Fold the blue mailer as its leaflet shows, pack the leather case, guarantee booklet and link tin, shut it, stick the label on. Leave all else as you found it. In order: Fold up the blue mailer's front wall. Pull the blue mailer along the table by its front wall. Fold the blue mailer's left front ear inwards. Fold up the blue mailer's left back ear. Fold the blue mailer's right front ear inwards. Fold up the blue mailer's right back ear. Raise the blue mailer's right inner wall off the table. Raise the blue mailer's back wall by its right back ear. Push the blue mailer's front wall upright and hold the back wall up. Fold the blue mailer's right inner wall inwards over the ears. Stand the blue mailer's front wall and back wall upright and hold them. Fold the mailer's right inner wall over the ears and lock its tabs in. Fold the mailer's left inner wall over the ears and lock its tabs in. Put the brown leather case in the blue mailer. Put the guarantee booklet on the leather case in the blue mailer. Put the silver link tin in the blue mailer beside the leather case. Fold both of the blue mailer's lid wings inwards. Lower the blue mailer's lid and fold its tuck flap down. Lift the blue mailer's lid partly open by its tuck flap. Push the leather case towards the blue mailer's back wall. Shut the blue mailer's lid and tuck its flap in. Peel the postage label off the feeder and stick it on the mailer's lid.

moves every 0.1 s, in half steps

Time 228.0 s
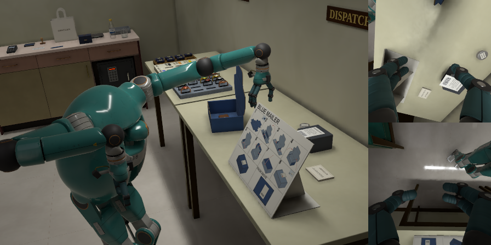C525 R434686511500600500463500593046t500468629i512531631m488531631e362627488 L574670657499600499582501557087t500553646i512448647m488449647e513634693

hold
B501501499
B504504495
B511509486
B520516476
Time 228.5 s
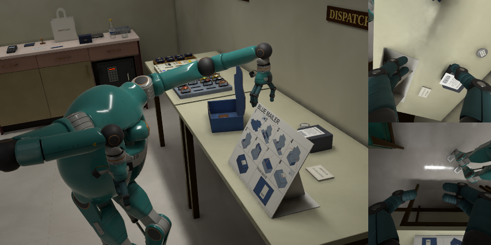C525 R434686511501600500465500594046t500468629i512531631m488531631e362627490 L577669655500600499583500556087t500553646i512448647m488449647e516634692

B528522466
B534526459
B538529454
B540532450
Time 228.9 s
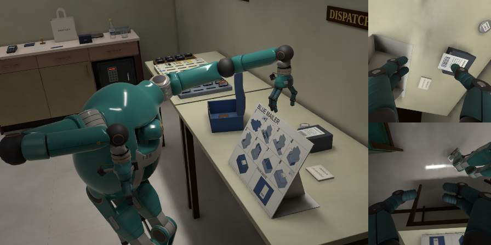C525 R438686512500600500476500597046t500468629i512531631m488531631e364627499 L597670638499600499589501546087t500553646i512448647m488449647e541634682

B541533449
B541532450
B539529453
B534526458
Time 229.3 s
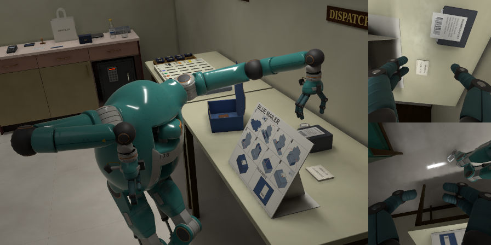C525 R443686513500600500489500599046t500468629i512531631m488531631e368627511 L618670616499600499594501533087t500553646i512448647m488449647e571634665

B528522465
B520517474
B513511484
B505504493
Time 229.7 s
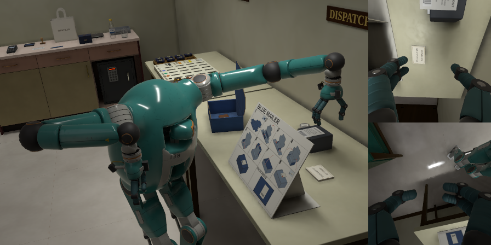C525 R447686512500600500499500600046t500468629i512531631m488531631e371627517 L631670598499600500597501524087t500553646i512448647m488449647e586634653

hold
hold
hold
hold
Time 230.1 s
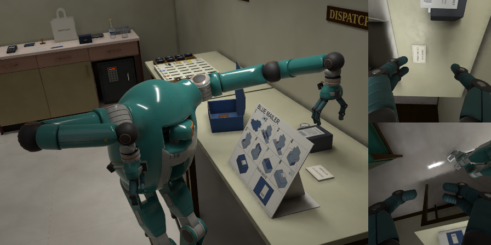C525 R446686512500600500500500600046t500468629i512531631m488531631e370627517 L630669597499600500597501523087t500553646i512448647m488449647e586634653

hold
hold
hold
hold
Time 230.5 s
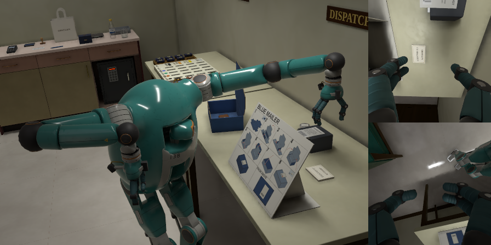C525 R446686512500600500500500600046t500468629i512531631m488531631e370627517 L630669597499600500597501523087t500553646i512448647m488449647e586634653

hold
L484536480
L467570457
L459586451
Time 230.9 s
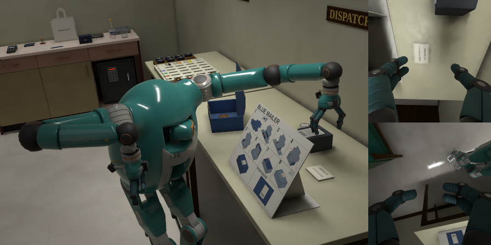C525 R446686512500600500500500600046t500468629i512531631m488531631e370627517 L626679591499600500597501523087t500553646i512448647m488449647e586638653

L461584453
L469590464
L476592472
L488588484
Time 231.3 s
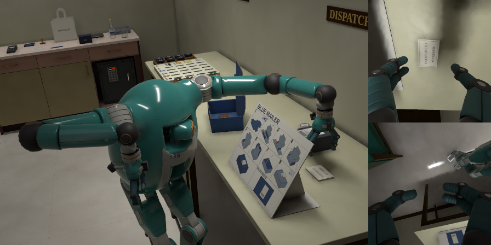C525 R446686512500600500500500600046t500468629i512531631m488531631e370627517 L619699584499600500597501523087t500553646i512448647m488449647e587647651

L494578494e500530500
L500556500e500518502
L500534500
L500518500
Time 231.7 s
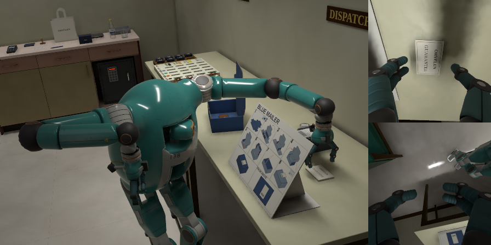C525 R446686512500600500500500600046t500468629i512531631m488531631e370627517 L619710584499600500597501523087t500553646i512448647m488449647e587652651

hold
hold
L500524498
L502548496502500502500
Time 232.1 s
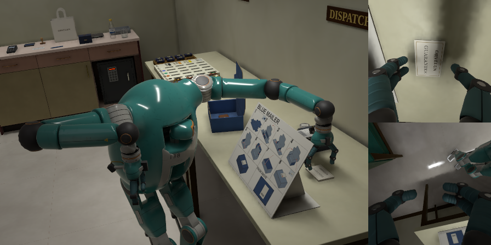C525 R446686512500600500500500600046t500468629i512531631m488531631e370627517 L619712583500600499597501523087t500553646i512448647m488449647e587654651

L502552498
L502540500
L500524500
hold
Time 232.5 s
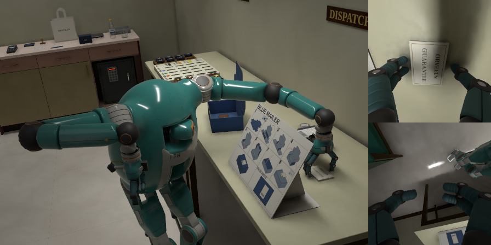C525 R446686512500600500500500600046t500468629i512531631m488531631e370627517 L619720583499600500597501523087t500553645i512449647m488449647e586658650

Lt500493500i500504500m500505500
hold
Lm500505500
Lt500495500i500505500m500505500
Lm500505500
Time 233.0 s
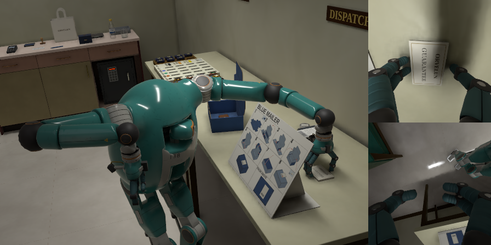C525 R446686512500600500500500600046t500468629i512531631m488531631e370627517 L620720583499600500597501523080t500550645i512451647m488454646e586658650

Lt500501500i500505500m500505500
Li500505500m500505500
Li500505500m500505500
Li500505500m500505500
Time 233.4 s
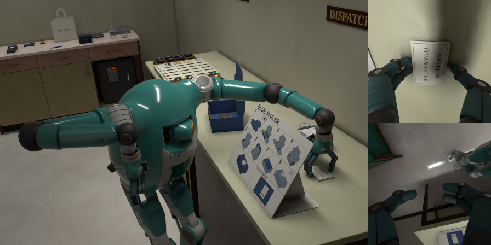C525 R446686512500600500500500600046t500468629i512531631m488531631e370627517 L619720583499600500597501523077t500551645i512455646m488458646e586658650

Li500505500m500505500
Li500505500m500505500
Li500505500m500505500
Li500505500m500505500
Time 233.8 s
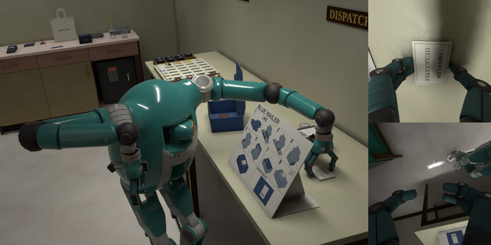C525 R446686512500600500500500600046t500468629i512531631m488531631e370627517 L619720583499600500597501523074t500551645i512459646m488460646e586658650

Li500505500m500505500
Li500505500m500505500
Li500505500m500505500
Li500505500m500505500
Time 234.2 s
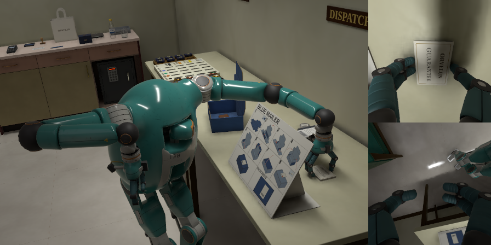C525 R446686512500600500500500600046t500468629i512531631m488531631e370627517 L619720583499600500597501523070t500551645i512463646m488464646e586658650

Li500505500m500505500
Li500505500m500499500
Li500505500m500499500
Lt500497500i500501500m500501500
Lt500492501i500503500m500504500
Lt500488500i500507499m500508499
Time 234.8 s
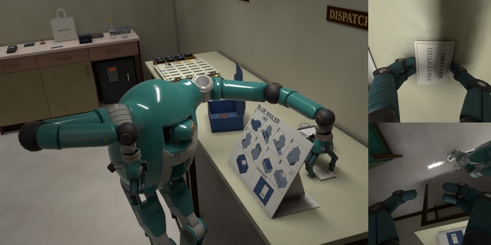C525 R446686512500600500500500600046t500468629i512531631m488531631e370627517 L619720583499600500597501523068t500550645i512464647m488465646e586658650

Lt500486500i500510499m500509499
hold
Lt500487500i500510499m500510499
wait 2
L500462502
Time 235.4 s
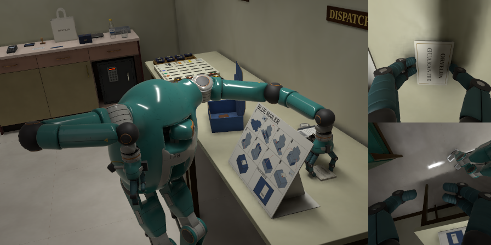C525 R446686512500600500500500600046t500468629i512531631m488531631e370627517 L619720583499600500597501523065t500548645i512466647m488466647e586658650

L500418502
L502392500
L502396504
L510400512e500448502
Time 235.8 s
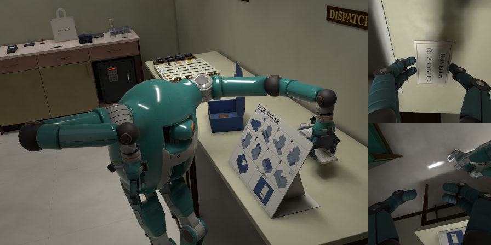C525 R446686512500600500500500600046t500468629i512531631m488531631e370627517 L620697584499600500597501523065t500548645i512465647m488466647e587649650

L518402522
L525408534
L531414543
L531426543
